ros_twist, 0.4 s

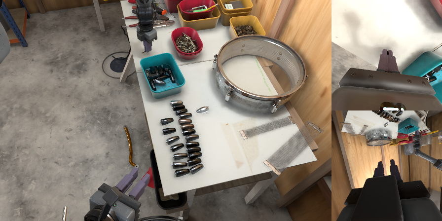R 496 -90 336, 23 89 -40, -97 23 -5, 22. L 275 649 35, 0 1 -100, 84 -55 0, 3. Base. Camera 613 -285 939, -14 54 -83, 97 25 0

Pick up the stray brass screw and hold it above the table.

right_twist: {linear: {x: 0.002, y: 0.006, z: -0.003}, angular: {x: 0.00, y: 0.00, z: 0.00}}
right_gripper: {position: 0.022}
left_twist: {linear: {x: 0.032, y: -0.082, z: 0.179}, angular: {x: -0.07, y: -0.06, z: 0.16}}
left_gripper: {position: 0.001}
cmd_vel: {linear: {x: 0.000, y: 0.000}, angular: {z: 0.000}}
